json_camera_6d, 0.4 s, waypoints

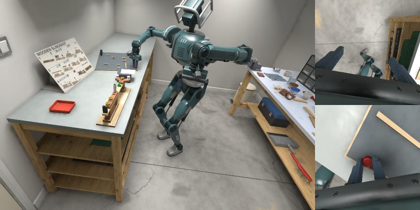R -216 -374 1615, -11 81 58, -82 -41 41, 23. L 167 -68 846, -10 81 58, -93 -28 23, 110. Base. Camera 690, 10 -81 -58
{"right": {"position": [-0.216, -0.374, 1.615], "rotation": [-0.568, 0.428, -0.703, -0.815, -0.408, 0.410], "gripper": 0.023}, "left": {"position": [0.167, -0.068, 0.846], "rotation": [-0.346, 0.523, -0.779, -0.934, -0.276, 0.229], "gripper": 0.110}, "base": [0.000, 0.000, 0.000]}

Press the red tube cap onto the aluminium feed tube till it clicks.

{"right": {"position": [-0.216, -0.394, 1.583], "rotation": [-0.567, 0.427, -0.704, -0.817, -0.400, 0.415], "gripper": 0.012}, "left": {"position": [0.167, -0.068, 0.846], "rotation": [-0.346, 0.523, -0.779, -0.934, -0.276, 0.229], "gripper": 0.110}, "base": [0.000, 0.000, 0.000]}
